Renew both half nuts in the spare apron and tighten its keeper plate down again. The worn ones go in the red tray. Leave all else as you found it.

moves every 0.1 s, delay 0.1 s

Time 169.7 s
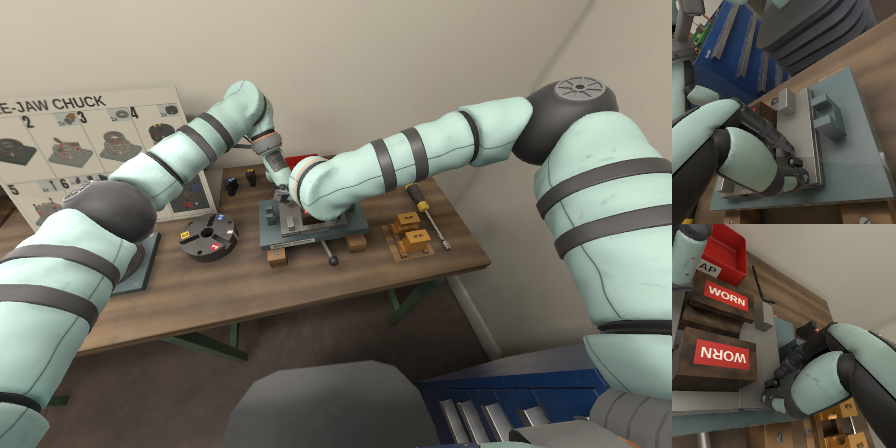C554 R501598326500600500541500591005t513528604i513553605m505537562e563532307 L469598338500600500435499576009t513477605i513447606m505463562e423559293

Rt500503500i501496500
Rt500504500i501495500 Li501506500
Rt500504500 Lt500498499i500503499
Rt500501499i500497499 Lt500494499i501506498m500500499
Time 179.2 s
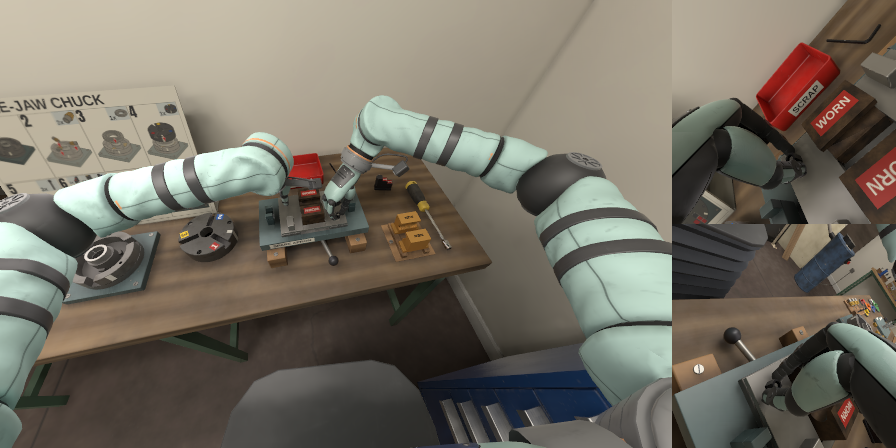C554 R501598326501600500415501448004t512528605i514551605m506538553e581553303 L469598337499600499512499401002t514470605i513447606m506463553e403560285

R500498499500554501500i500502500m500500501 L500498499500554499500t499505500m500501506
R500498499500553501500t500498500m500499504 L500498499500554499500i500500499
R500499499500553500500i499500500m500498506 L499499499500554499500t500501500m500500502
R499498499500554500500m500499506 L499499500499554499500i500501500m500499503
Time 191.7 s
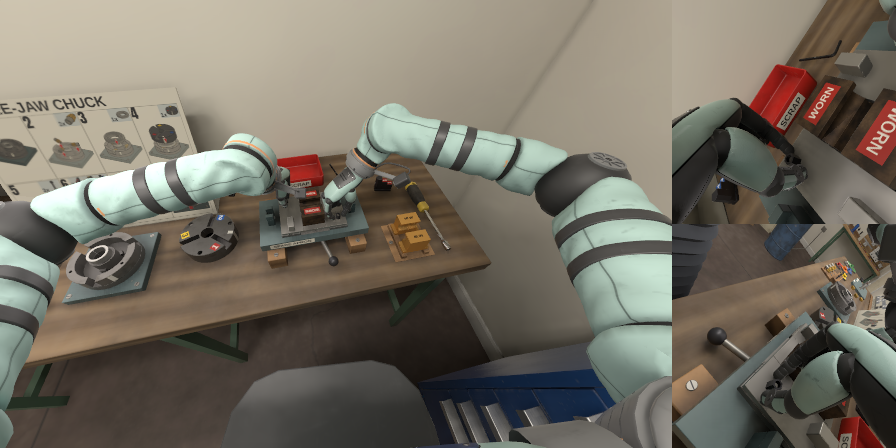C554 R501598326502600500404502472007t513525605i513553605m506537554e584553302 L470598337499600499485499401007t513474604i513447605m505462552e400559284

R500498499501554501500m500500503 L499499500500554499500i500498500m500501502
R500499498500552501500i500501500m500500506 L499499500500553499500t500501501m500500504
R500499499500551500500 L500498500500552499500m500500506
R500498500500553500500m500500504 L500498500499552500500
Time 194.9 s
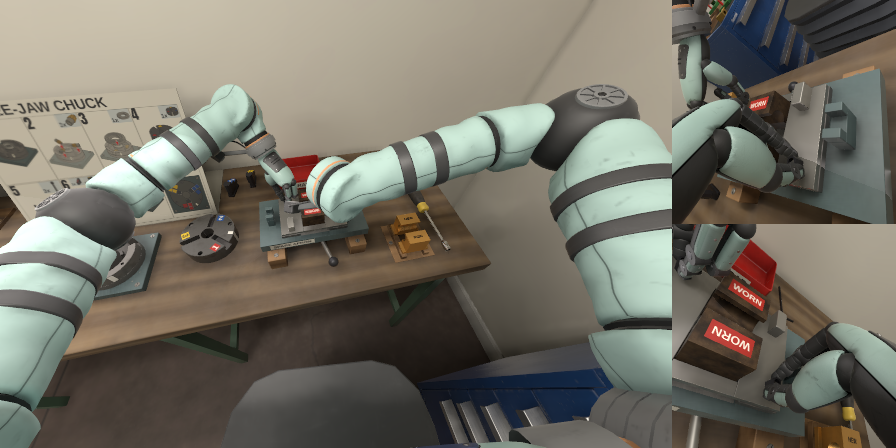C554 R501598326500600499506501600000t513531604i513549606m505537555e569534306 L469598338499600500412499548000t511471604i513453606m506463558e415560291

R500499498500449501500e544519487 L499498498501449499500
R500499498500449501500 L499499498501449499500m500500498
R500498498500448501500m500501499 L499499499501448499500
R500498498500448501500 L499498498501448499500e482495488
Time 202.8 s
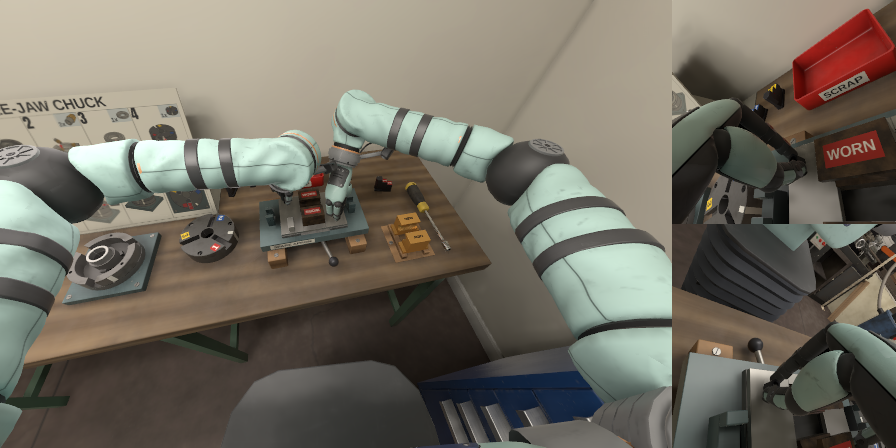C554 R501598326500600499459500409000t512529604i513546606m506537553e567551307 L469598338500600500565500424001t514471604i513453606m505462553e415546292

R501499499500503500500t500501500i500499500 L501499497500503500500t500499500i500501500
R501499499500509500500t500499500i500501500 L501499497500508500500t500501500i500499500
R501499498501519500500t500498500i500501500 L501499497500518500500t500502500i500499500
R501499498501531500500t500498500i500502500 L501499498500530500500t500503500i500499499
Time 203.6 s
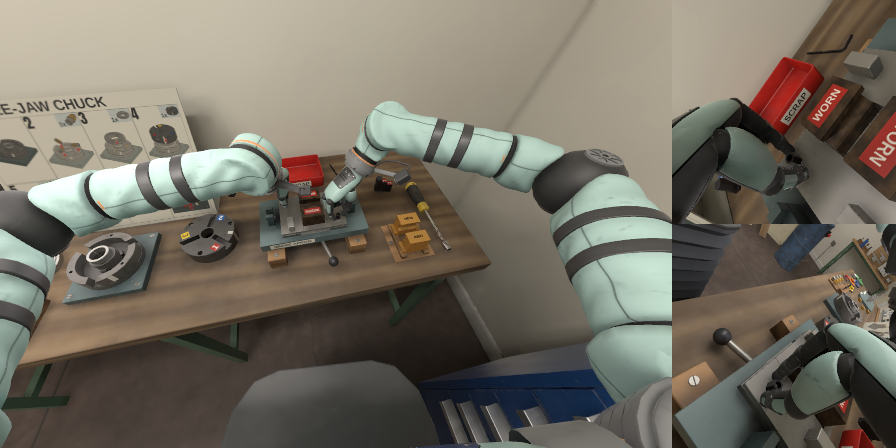C554 R501598326501600500407501464008t512523605i513552606m506537554e583552303 L469598337499600499493499400008t514476604i513447605m505462554e401556285

R500499499501554501500t501501500m500500506 L499498499501554500500i500499500m500501506
R500498499501553501500i500499500 L499499500500554500500i500501501m500500504
R500498498500551501500i500499500 L499499500499552499500m500500504
R500499499500552500500 L500499500499552499500
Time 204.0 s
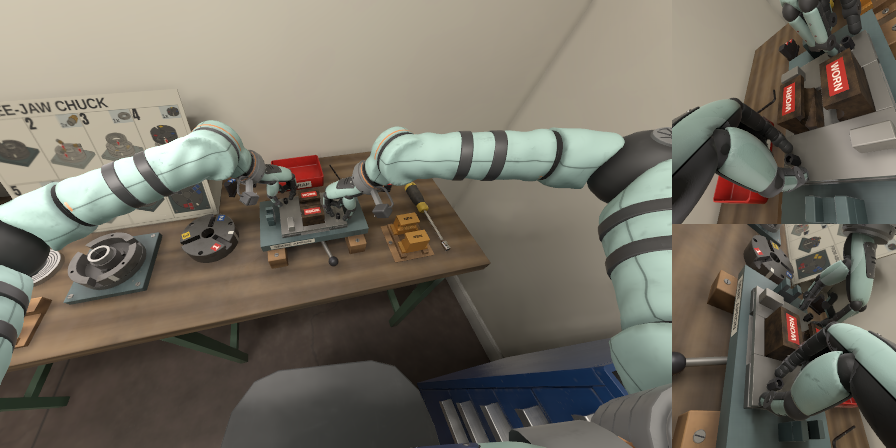C554 R501599326501600499410501543010t513523605i512555606m506537560e592542299 L469598338499600500422499437009t513476604i513444605m505463560e393560279

R500498500500553500500m499500502 L500499500500553500500i500501500m500500502
R499497501501554501500 L501498499500554500500
R499498500501554500500 L501498498500554500500
R500498499501554499500m500500501 L501498498500554500500
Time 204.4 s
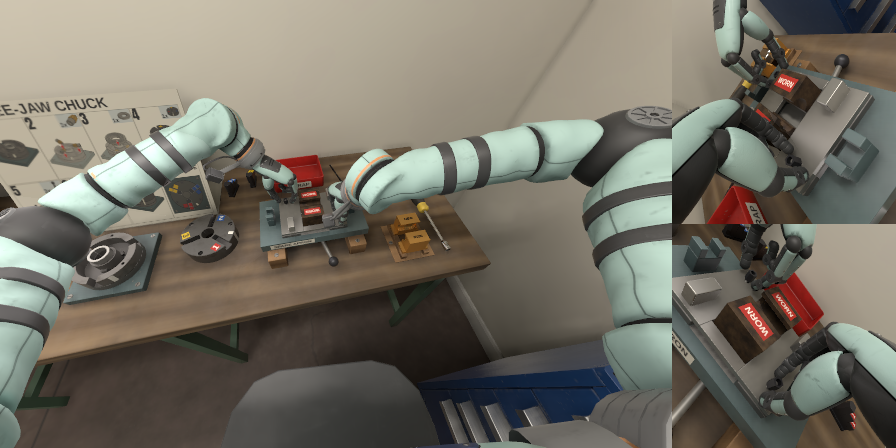C554 R501599326499600499470501595009t513524605i513555606m505537562e584538302 L469598338499600500401499513009t513476604i513445606m505463562e402562284

R500498499501555499500 L501498498500554500500
R500497499501546499500 L500498499500545500500
R500497499501524498500 L500498499501524501500
R500498498500507499500
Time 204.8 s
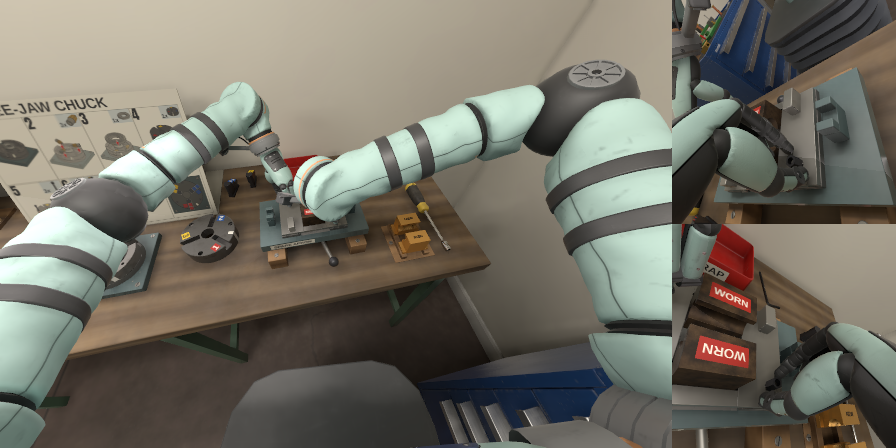C554 R501598326499600500539500592009t513524605i513555606m505536562e563528306 L469598338501600499433501574009t513476604i513445606m505463562e421558293

R501498498
R501498499 L501498498500500501500
hold
L500499499
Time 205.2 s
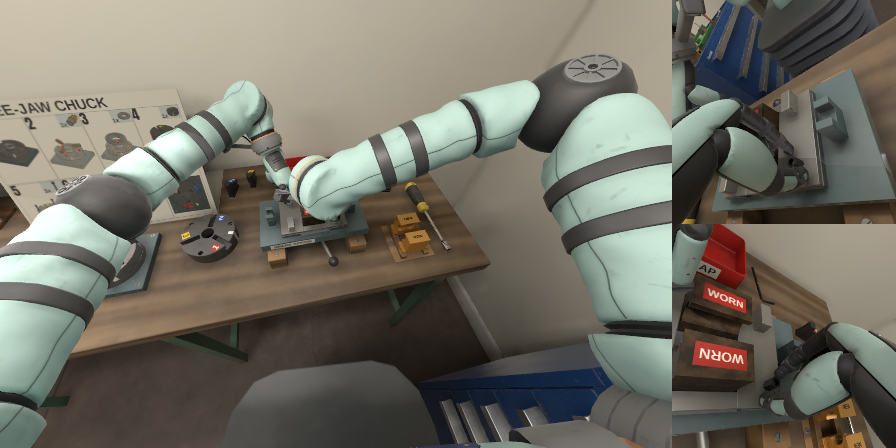C554 R501598326500600500541500591009t513524605i513555606m505536562e561527306 L469598338500600500435500576009t513476604i513445606m505463562e423557294

hold
Rt500505500i501495500 Lt499497500i500505500
Rt500506500i501494500 Lt499496500
Ri501494500 Li500506500
Rt500506500i501494500 Lt500496500i501506500
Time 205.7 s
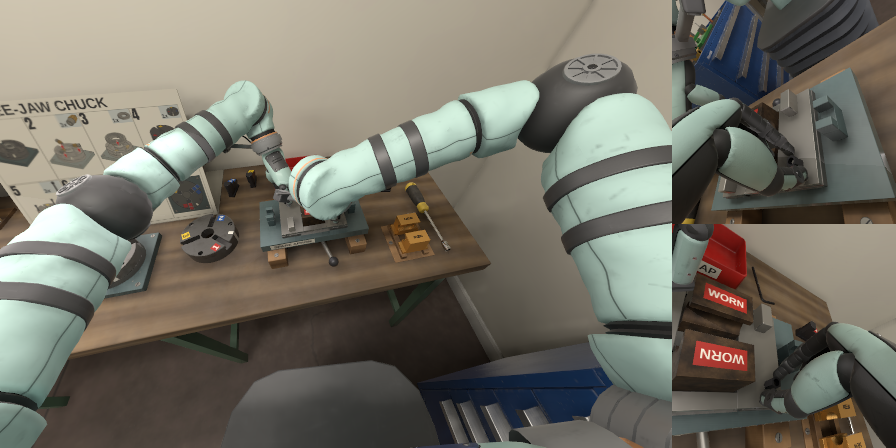C554 R501598326500600500541500591005t513527605i513551606m505536563e561527306 L469598338500600500435500576005t513474604i513448606m505463562e423557294

Rt500505500i500499500 Lt500496500i501506500
Rt500505499 Lt500498500i501506499
Ri501493498 Lt501497499
Rt500507497i501488496m500500498 Lt501493498i501508497m500500498
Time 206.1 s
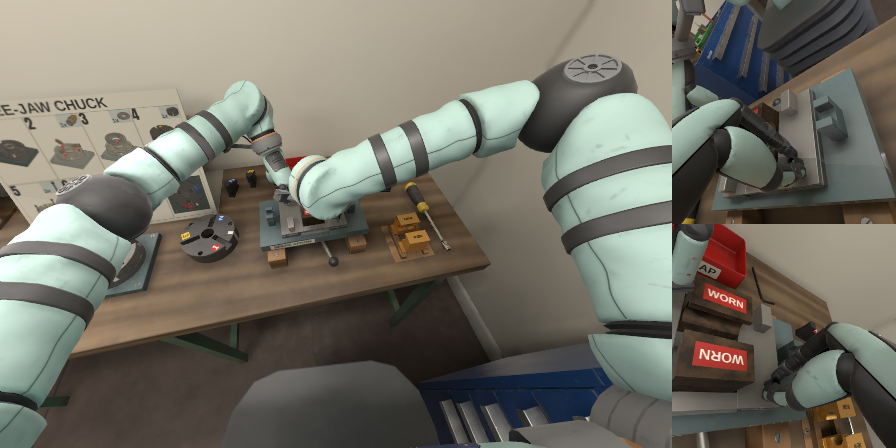C554 R501598326500600500541500591000t513531605i513551606m505537563e561527306 L469598338500600500435500576001t512472605i514452606m505463562e423557294

Rt500510496i502485495m500500497 Lt502489496i502511495m500500497
Rt501510496 Lt501490496
R500499498500492500500t501511496m500500497 L500498498500492500500t501489497i502512496m500500497
R500499498500472500500m500500497 L500498498500472500500t501489497i502512496m500500497
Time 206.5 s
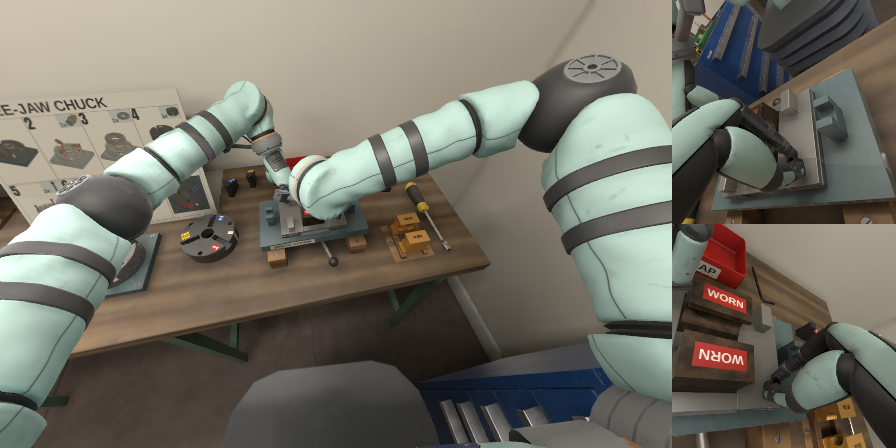C554 R501598326500600500539500592000t513531604i513548606m505537560e561527306 L469598338500600500434500575000t513471604i514453605m505463560e423557294

R500499498500456500500 L499498498500456500500
R500499498500450500500e549526493 L499498498501450500500m500500497
R500499498500449500500m500500497 L499499499501448500500
R500499498500449501500 L499499499500448499500
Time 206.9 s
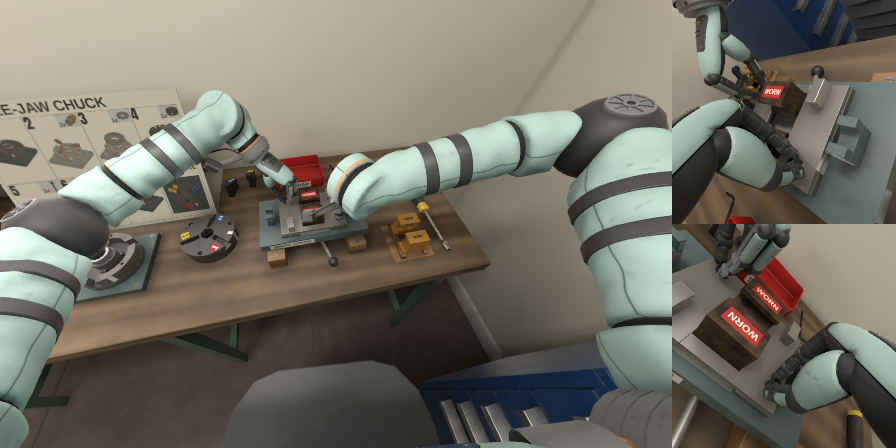C554 R501598326501600499476501597000t513531604i513549606m505537557e577535304 L469598338499600500402499519000t511471604i514453606m505463556e407561287

R500499498500448501500 L499498498500449499500t504489496m500500498
R500499498500448500500t501510497m500500498 L499499498501449500500
R500499498499448501500 L499499498501449500500
R500499499499449501500 L499498498500449499500t504490497m500499498
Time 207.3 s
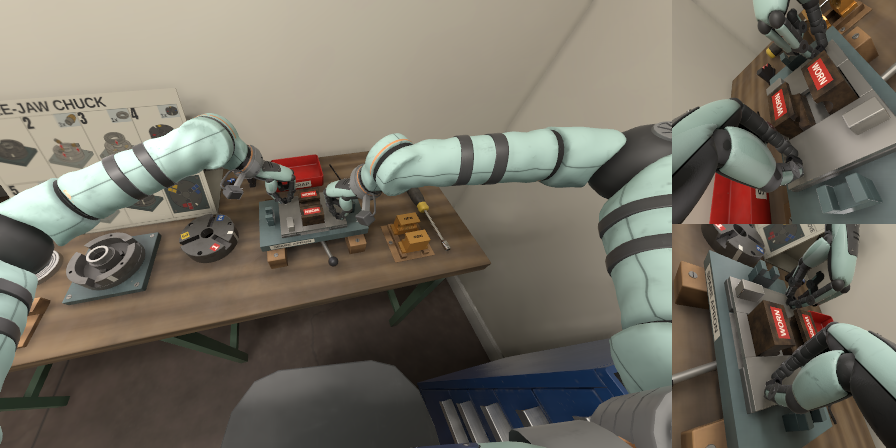C554 R501598326502600500414502551000t512532604i513549606m505537555e591540299 L469598338498600500417499444000t511470604i514452606m505463554e394560280

R500499499500449501500t502509497m500501498 L499499498500449499500e506495506
R500498498500449501500 L500498498501449500500
R500498498499449501500 L500498498501448501500
R500499498499448500500 L499499498500448501500
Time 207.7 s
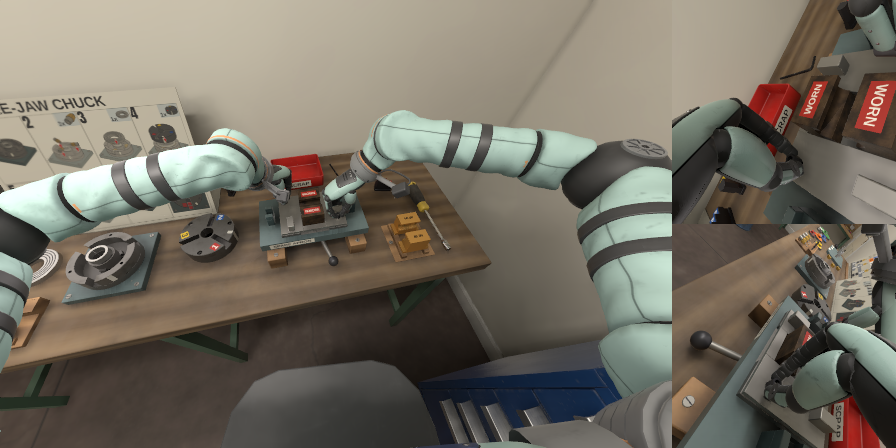C554 R501598326501600500403501476000t512531604i513549606m505538553e589547300 L469598337500600499481499402000t512469604i514451606m505462553e396556281

R500499498500449500500 L500498498500448500500
R500498498500449500500 L500498497501448501500
R500498498500457500500 L500498497501457502500
R500499498501477500500 L500498498501477502500
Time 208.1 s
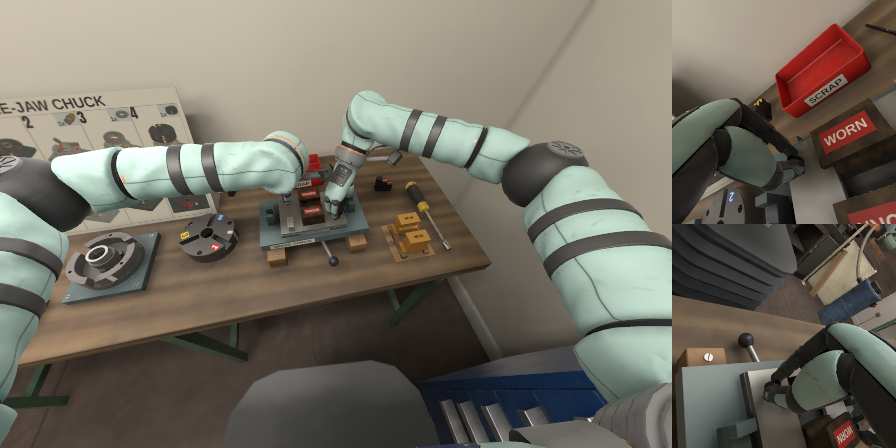C554 R501598326500600499448499415000t512530604i513548606m505538552e572551306 L469598337501600500555500416000t514469604i514451606m505462552e410548290

Rt502512496i502488496
L500498498500499500500
hold
Rt501507498i501493498 Lt501495498i501509497
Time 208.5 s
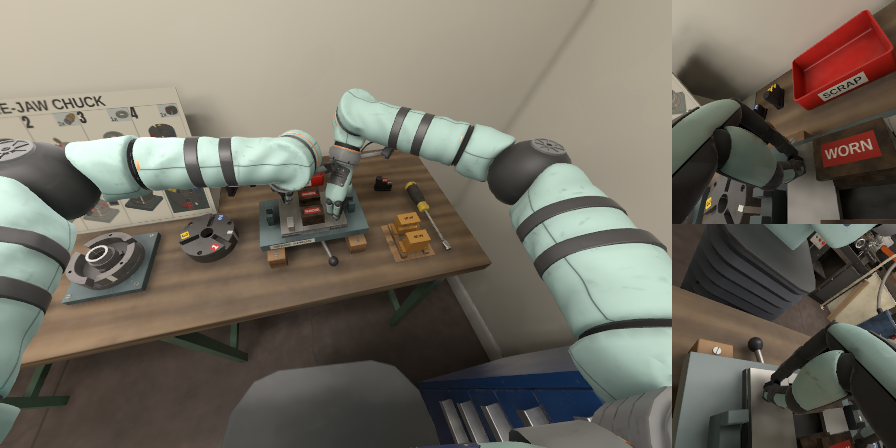C554 R501598326500600500459500409000t512530605i513547606m505538552e567551307 L469598338500600501565500424000t514469604i514452606m505462552e415544292

R501498498500503500500t500501500i500499500 L500498498500503501500t500499500i500501500
R500498498500508500500t500499500i500501500 L500498498500508500500t500501500i500499500
R500499498500517500500t500499500i500501500 L500498498499517500500t500501500i500498500
R500499498500529500500t500498499i500502499e523500495 L500499498499529500500t500502500i500498500
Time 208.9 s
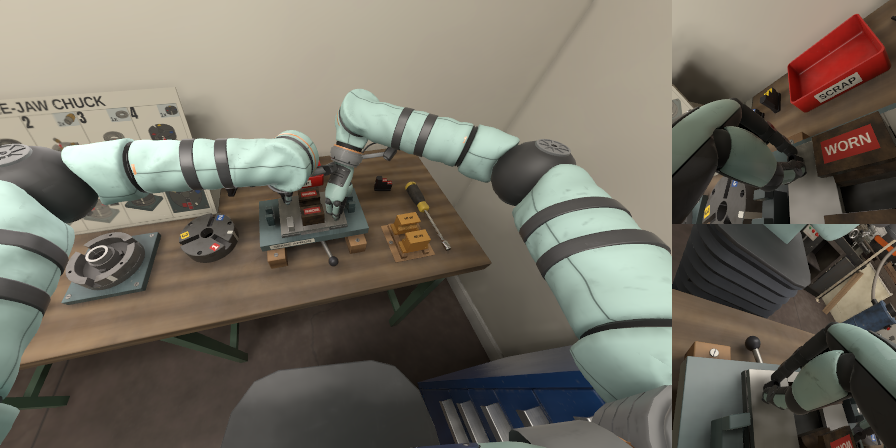C554 R501598326500600500450500413003t512528605i513549606m505538552e568551306 L469597338500600500558500418002t514471604i514450607m505462552e414545292

R501499499500542499500t501498500i500503500 L500499498500541500500t500503500i500498500
R501499499500550500500t501495500i499506500m500499502 L500499498500550500500t500505500i499494499m500501503
R500498499501553501500t501496500m500499504 L500499498500554500500i499495498m500500505
R500498499501554500500t500498500m500499507 L499498499500554499500t499503500i498497498m500500505
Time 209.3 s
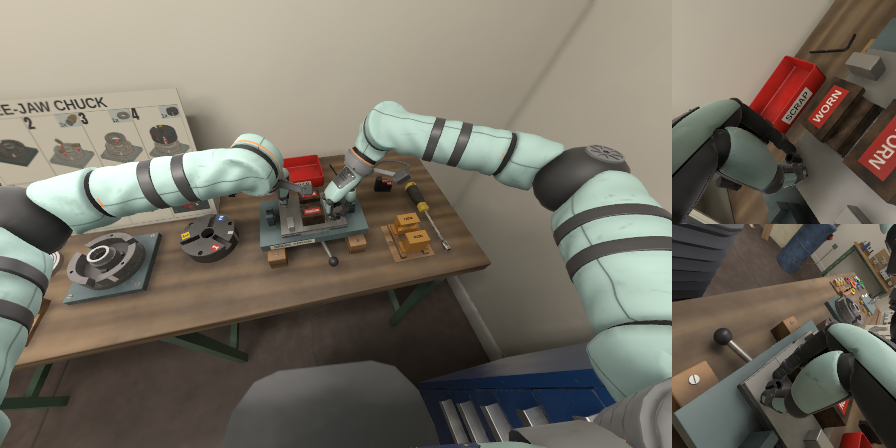C554 R501598326501600500407501462008t513525605i513553606m505537553e582550303 L469598337499600499495499400007t514474604i514446606m505463554e401555286

R500498499500553500500 L499498500500553499500i499500499m500500505
R500498499500551501500i500500499m500500503 L500499500500551499500m500500503
R500499498500549501500m500500502 L500499500500550499500
R500499498500549500500m500500502 L500498500500550499500m500500502
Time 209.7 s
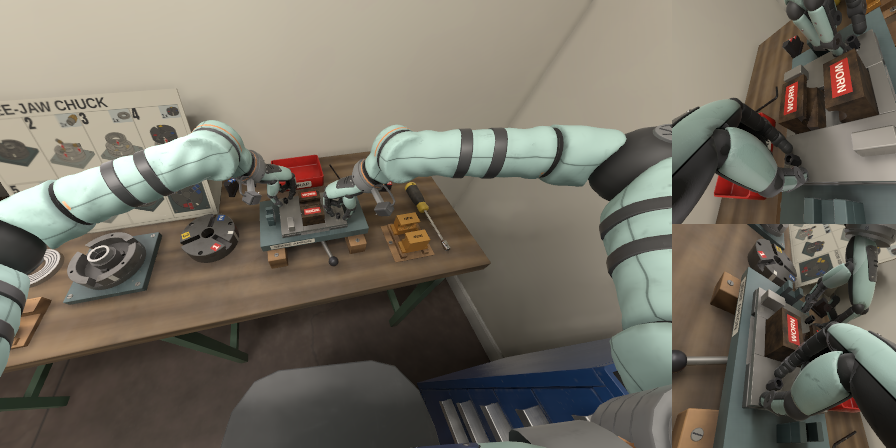C554 R501598326501600499408502540009t513524605i513555605m505537559e592541299 L469598338499600499425499434010t513476604i513444605m506463559e393559279

R500498500501552500500 L500498500500551499500i500501500
R499497501501554501500m500500502 L500499499500553500500
R499497500501554501500m500500502e460484513 L501499499500554500500m500500502
R500498499501554499500 L501498499500554500500
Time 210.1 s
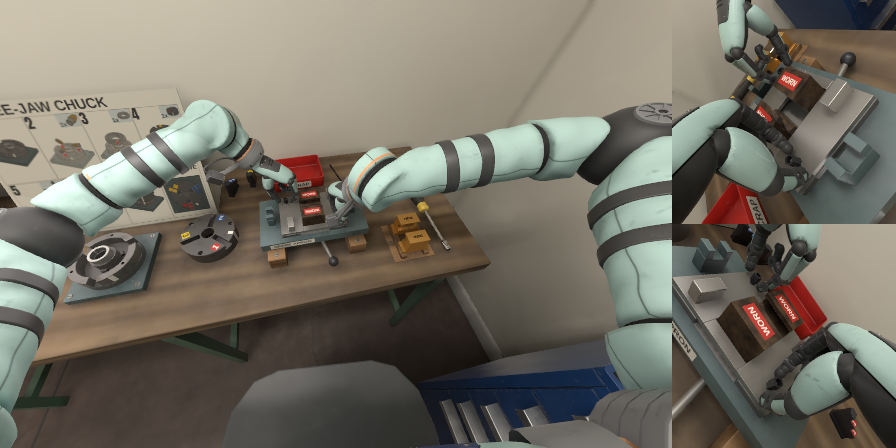C554 R501598326499600499464501593009t513524605i513555605m505536561e585537302 L469598338499600500400499507009t513476604i513445605m506463561e400562284

R500498499501554499500 L501498498500554500500
R500498499501550499500 L500498498500550500500
R501497499500532499500 L500498498501531501500
hold
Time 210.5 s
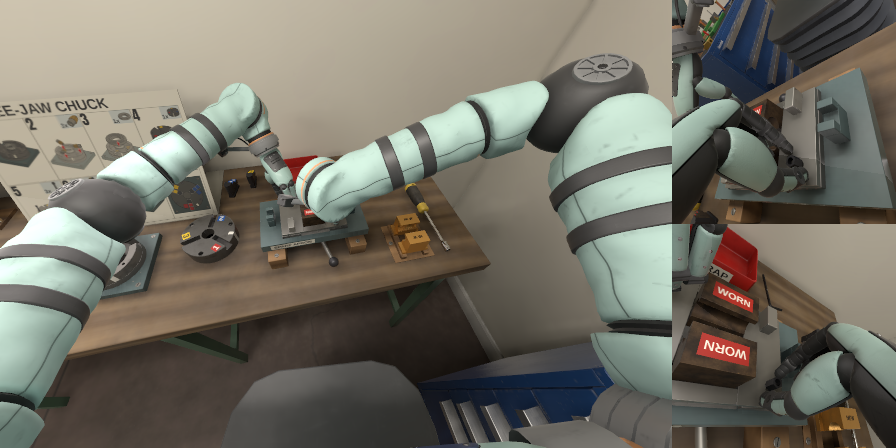C554 R501599327499600500537500593009t513524605i513555605m505536562e563527306 L469598338501600499432501573009t513476604i513445605m506463562e420558293

R500499498500502499500
R500499499 L501498498500500501500
L500498499
hold
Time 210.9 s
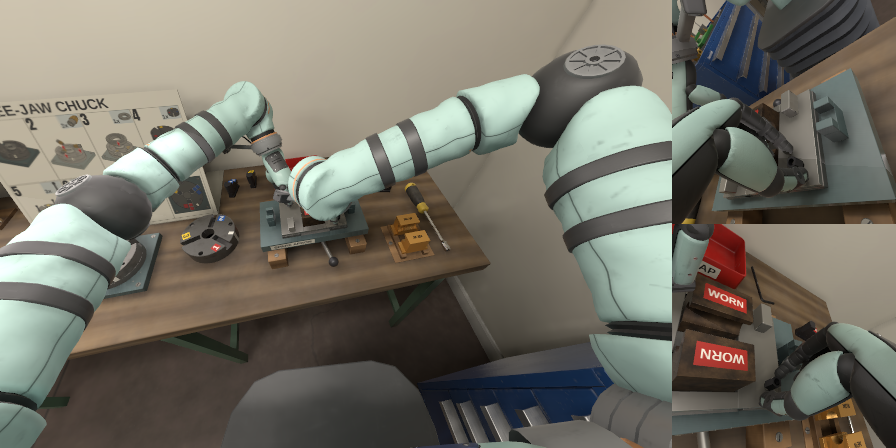C554 R501598327500600500542500591009t513524605i513555605m505536562e560525306 L469598338500600500435500576009t513476604i513445605m506463562e423557294

Rt500504500i500498500 Lt500498500i500501500
Rt500506500i500496501 Lt500496500i500503500
hold
Rt500506500i501495500 Lt500496500i500503500
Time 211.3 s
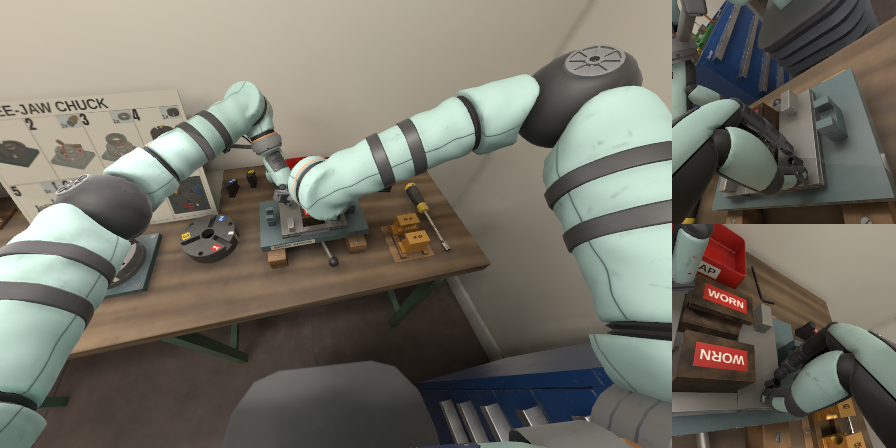C554 R501598327500600500542500591005t513527605i513553606m505536562e560525305 L469598338500600500435500576006t513474604i513446605m506463562e423557294

Rt500505500i501492500 Lt500496500i501503500
Rt500505500i501494500 Lt500496500i501503500
Rt500503498i500495498 Lt500501500i500503500
Rt501507497i502492496m500500498 Li500503501
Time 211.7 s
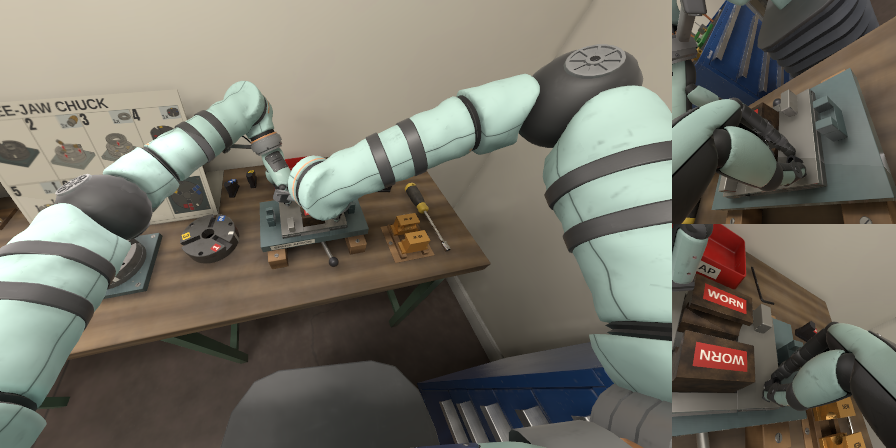C554 R501598327500600500542500591000t512531605i513550607m505536562e560525305 L469598338500600500435500576002t513471605i514450605m506463562e423557294

Rt501511495i502488494m500500497 Li500503501
Ri502488495 Li501505500
Rt501511496m500500497 Lt500497499i500504498
Rm500500497 Lt500492498i501507497m500500498
Lt501488497i502510496m500500497
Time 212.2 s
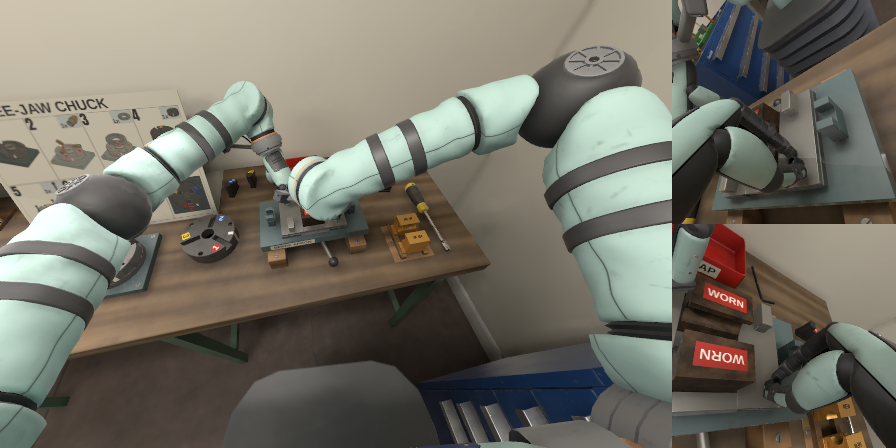C554 R501599327500600500542500591000t513531604i513549605m506537559e560525305 L469598338500600500435500576002t513472604i513452606m506463562e423557294

Rm500500497 Li502511496
R500498499500496500500 L500498498500497500500m500500497
R500498499500478500500 L500499498500479500500m500500497
R500498498500459500500m500500498 L500499498501459500500
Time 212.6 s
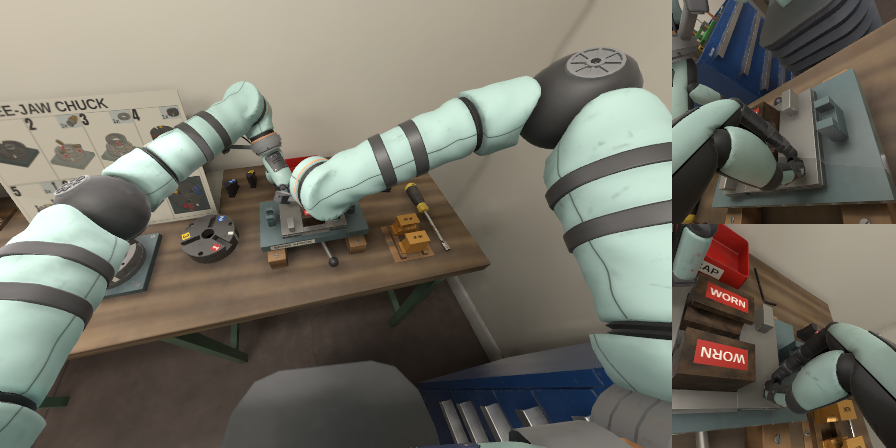C554 R501599327500600500535500594000t513531604i513549605m506537556e561526305 L469598338500600500430500571000t513471604i514453605m506463559e422557294

R500498498500451500500 L500499498501450500500m500500497
R500498499500449500500 L500498499500449500500
R500498499500449501500m500501498 L499498499500449499500
R500498498500449501500 L499499499501448499500m500500498
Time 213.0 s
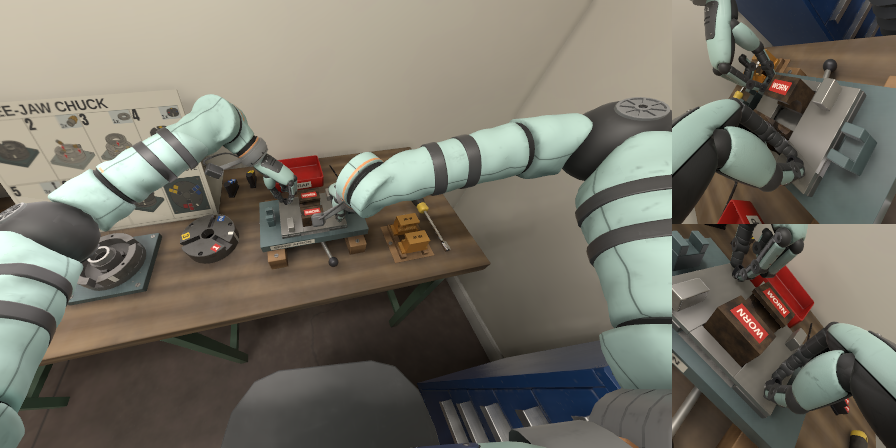C554 R501599327501600500462501592000t512532604i513549605m506537554e580536304 L469598338498600500400498505000t512470604i514453605m506463556e404562286

R500499498499449500500 L499499499501449499500
R500498498499449500500 L499498498500449499500
R500498499499450501500 L499498498500450499500t503491497m500499498
R500498499499451502500 L499499498501450500500
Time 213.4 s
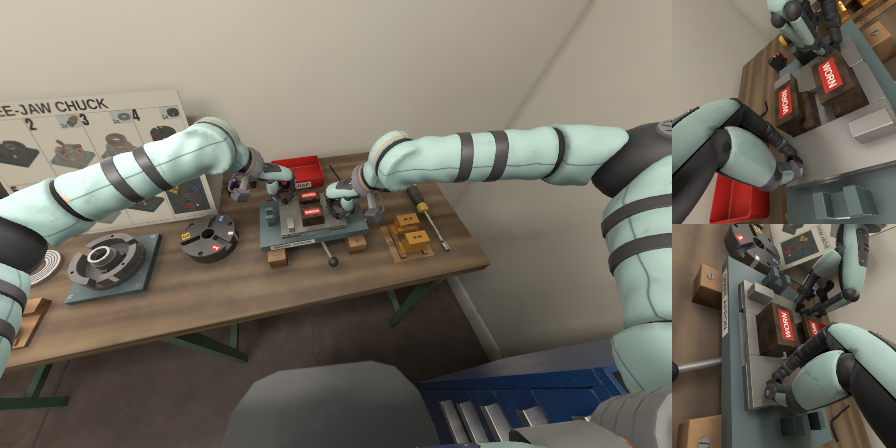C554 R501599327502600500408502539000t512532604i513550606m506538553e591539299 L469598338499600499426499433000t512469604i514452606m506463554e393559279

R499498499500450501500 L500499498501450500500
R499498498500449501500 L500498498501449500500
R499498498500449500500 L499498498501448500500
R499498498500448500500 L500498498500448500500
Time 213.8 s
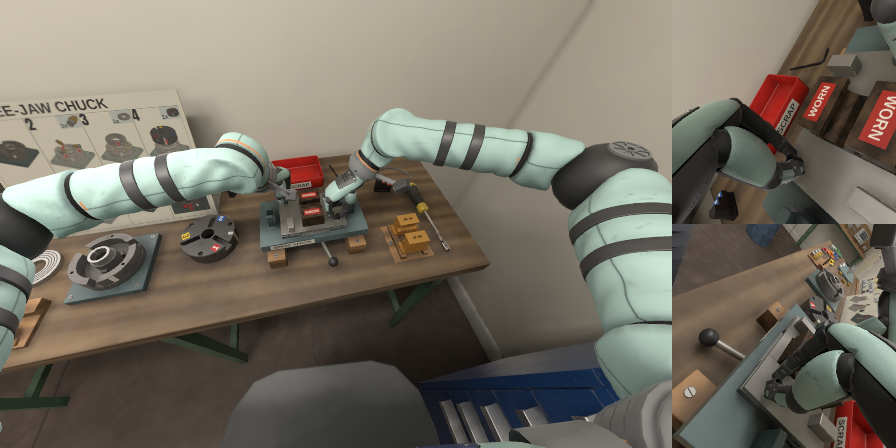C554 R501599327500600500407500464000t512532604i513550606m506538553e587548301 L469598338500600499493499400000t513469604i514451606m506462552e397554283

R499498497500448500500 L500498498500449501500
R499498497500451500500 L500498498501451501500
R500498497500469500500 L500498498501468501500
R500497497501489499500
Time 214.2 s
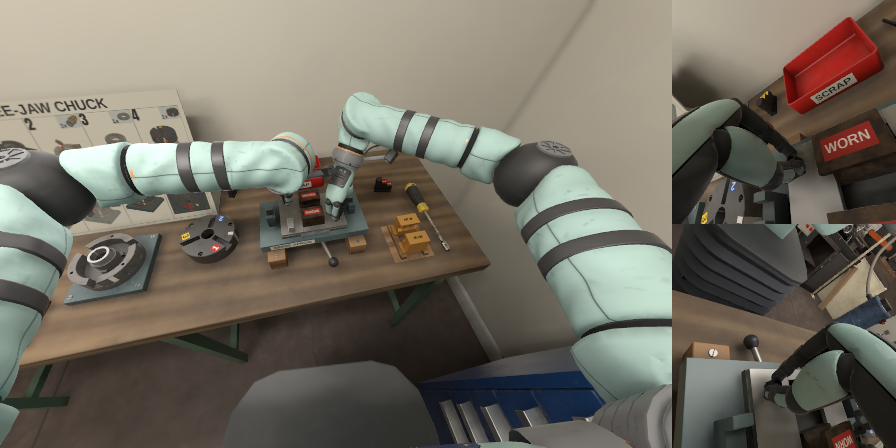C554 R501599327499600499455499411000t512531604i513548605m506538553e569551306 L469598338501600500561500421000t514469604i514452606m506462552e413546291

L500497497500498501500
R500498498 L500498497
hold
Rt502509497i501491497 Lt499493498i501509497
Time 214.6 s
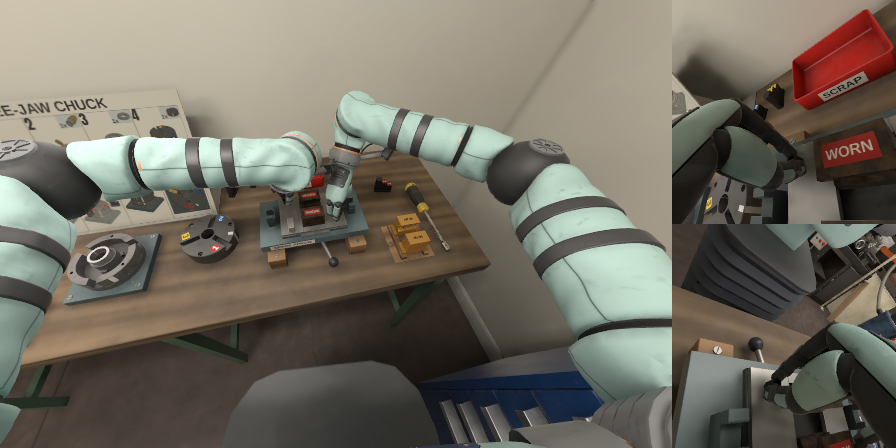C554 R501598326500600500459499409000t512531604i513548605m506538553e567551307 L469598338500600500565500424000t514470604i514452606m506462552e415544292

R500498498500502499500t501503499i501497499 L500498498500502500500t500497499i501503499
R500498498500505500500t500499500i500501500 L500498498500505500500t500501500i500499500
R501498498500513500500t500499500i500501500e511499499 L500498497500513500500t500501500i500499500
R501498498500524500500t500499500i500502500 L500498498500523500500t500502500i500499500
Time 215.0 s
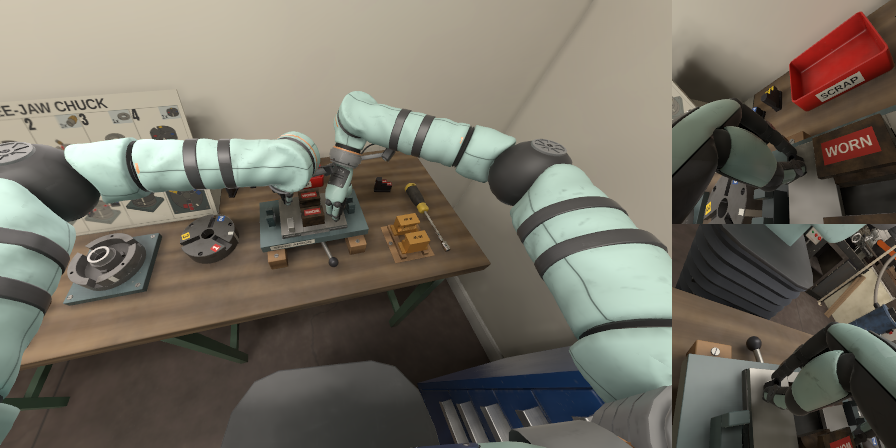C554 R501598327500600500453500412002t512529604i513549605m506538553e567551307 L469598338500600500560500420002t514470604i514450606m506462552e415545292

R500498498500537500500t500498500i499502500 L500499499500537500500t500503500i500499500
R500499499500548499500t500496500i499504500 L500499499500548500500t500504500i499497499
R500499499501552500500 L500499498500552500500i499497499
R501498499501554500500m500500502e533482487 L500498498500554500500i499497499
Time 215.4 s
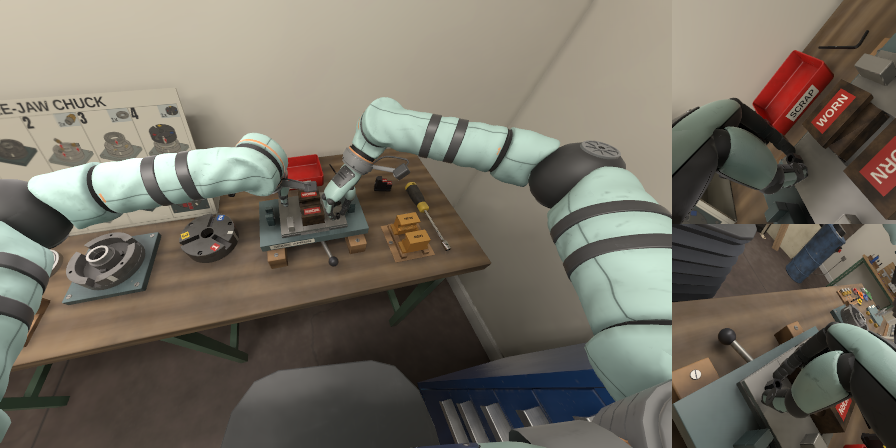C554 R501598326501600500411501455006t512526605i513552605m506538553e581549304 L469598337499600499504499400006t514473604i513447606m506462552e403553286

R501498499500553500500t501499500i500502500m500499504 L500498499500553499500i500498500m500500501
R500499499500551501500i500501500m500498505 L499499500500552499500t499501500m500501504
R500499498500550501500m500499505 L499499500500551499500m500501506
R500498498500549500500 L500498500500549499500m500503505
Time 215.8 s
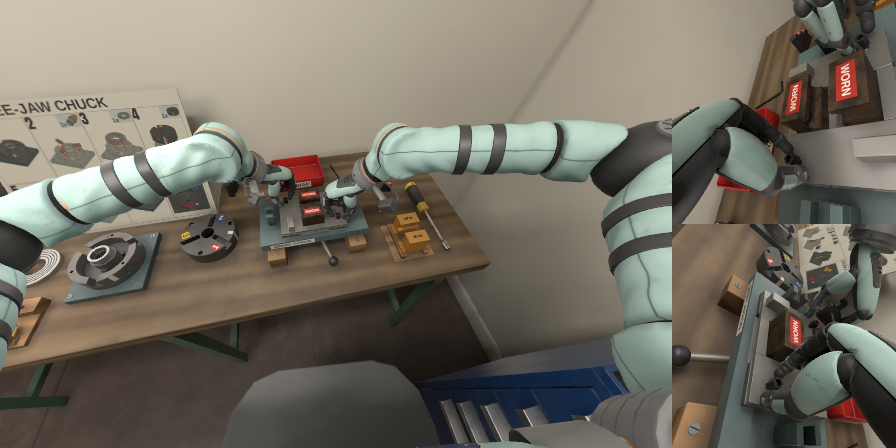C554 R501598327501600499406501533008t513525604i513555605m506536557e591539300 L469598338498600500430499428008t514475604i513445605m506462555e393558280

R500498500501550500500m500501503 L500498500500550499500i500501500m500501505
R499498500501553500500m499501503 L500499500500553500500m499500504
R499498500501555500500m500500502 L501499499500554500500
R500498500501555500500m500500502 L501498498500554500500
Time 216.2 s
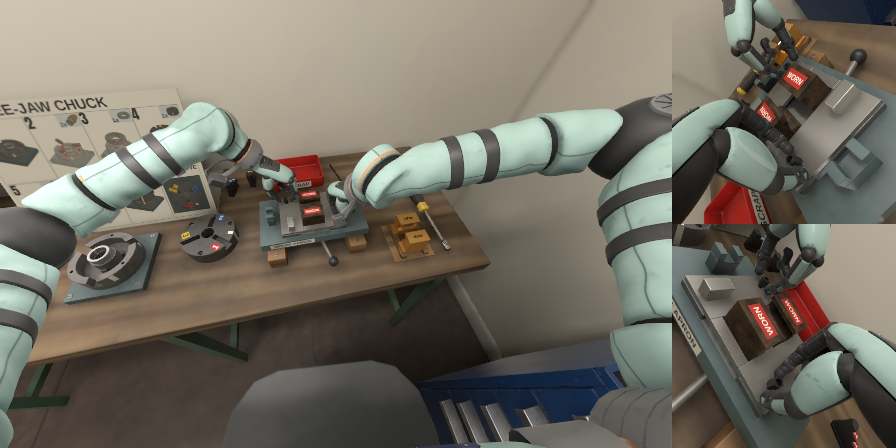C554 R501598326500600498456502590009t513525604i513555605m505537561e585534301 L469598338499600500400499499008t513475604i513445605m505464561e399561283

R500498499501554499500 L501498498500554500500m500500501
R500498499501554499500 L501498498500554501500m500500501
R500498499501540499500 L500498498500540501500
R500497499500518498500 L500498499501517501500
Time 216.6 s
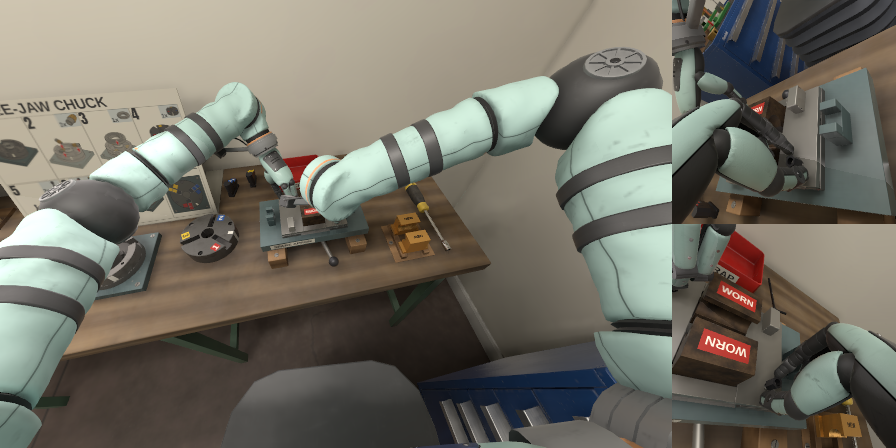C554 R501598326499600500534500594008t513525604i513555605m506537562e565526305 L469598338501600500429501571008t513475604i513445605m505464562e418558292

R500497498500504499500 L501498498501504501500
L500498498
hold
Rt500501500i500499500
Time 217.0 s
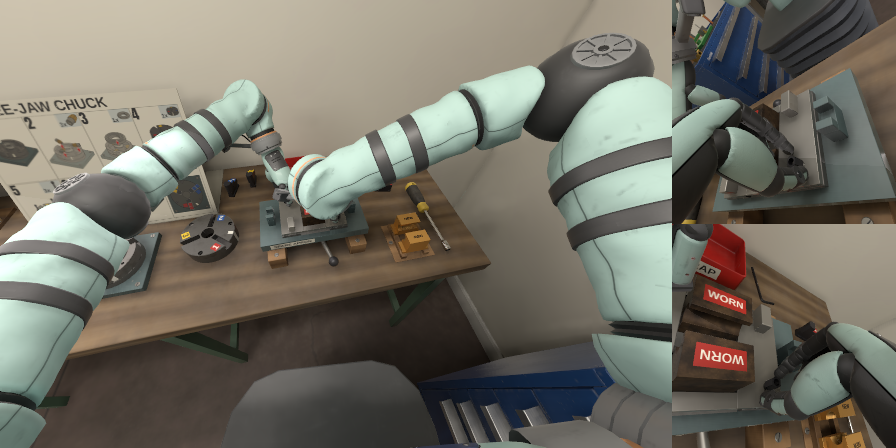C554 R501598326500600500541500591008t513525604i513555605m506537562e559523305 L469598338500600500435500576008t513475604i513445605m505464562e422557294

Rt500505500i500495500 Lt499496500i500505500
hold
Rt500505500i501494500 Li500505500
Rt500505500i501494500 Lt500496500i500505500
Rt500504500i500499500 Lt500496500i500505500
